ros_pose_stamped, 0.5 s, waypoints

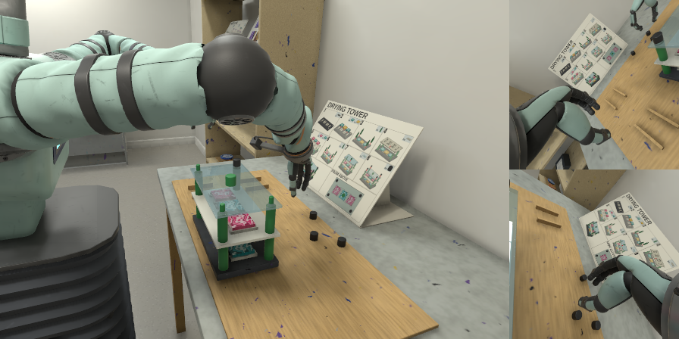R 589 -112 129, -1 0 -100, 80 60 -1, 31, tips 12 17 105, 20 61 105, 5 61 106. L 438 235 211, 1 0 -100, -98 19 -1, 37, tips 12 -14 104, 20 -64 105, 5 -64 105. Base. Camera 228 -714 450, 35 86 -37, 93 -37 3
right_pose: {position: {x: 0.5889, y: -0.1115, z: 0.1290}, orientation: {x: -0.445, y: -0.895, z: 0.001, w: 0.005}}
right_gripper: {position: 0.0312}
right_thumb: {thumb_x: 0.0123, thumb_y: 0.0173, thumb_z: 0.1049}
right_index: {index_x: 0.0200, index_y: 0.0610, index_z: 0.1053}
right_middle: {middle_x: 0.0053, middle_y: 0.0611, middle_z: 0.1055}
left_pose: {position: {x: 0.4383, y: 0.2347, z: 0.2113}, orientation: {x: -0.638, y: 0.770, z: -0.003, w: 0.002}}
left_gripper: {position: 0.0368}
left_thumb: {thumb_x: 0.0122, thumb_y: -0.0144, thumb_z: 0.1044}
left_index: {index_x: 0.0201, index_y: -0.0638, index_z: 0.1055}
left_middle: {middle_x: 0.0051, middle_y: -0.0638, middle_z: 0.1049}
base: {forward: 0.0000, left: 0.0000, turn_left: 0.000}

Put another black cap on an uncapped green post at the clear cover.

right_pose: {position: {x: 0.6630, y: -0.1946, z: 0.0562}, orientation: {x: -0.476, y: -0.879, z: 0.004, w: 0.004}}
right_gripper: {position: 0.0315}
right_thumb: {thumb_x: 0.0123, thumb_y: 0.0171, thumb_z: 0.1049}
right_index: {index_x: 0.0199, index_y: 0.0613, index_z: 0.1053}
right_middle: {middle_x: 0.0053, middle_y: 0.0611, middle_z: 0.1056}
left_pose: {position: {x: 0.4386, y: 0.2345, z: 0.2110}, orientation: {x: -0.638, y: 0.770, z: -0.003, w: 0.002}}
left_gripper: {position: 0.0369}
left_thumb: {thumb_x: 0.0123, thumb_y: -0.0144, thumb_z: 0.1044}
left_index: {index_x: 0.0200, index_y: -0.0634, index_z: 0.1054}
left_middle: {middle_x: 0.0051, middle_y: -0.0639, middle_z: 0.1048}
base: {forward: 0.0001, left: 0.0000, turn_left: 0.000}
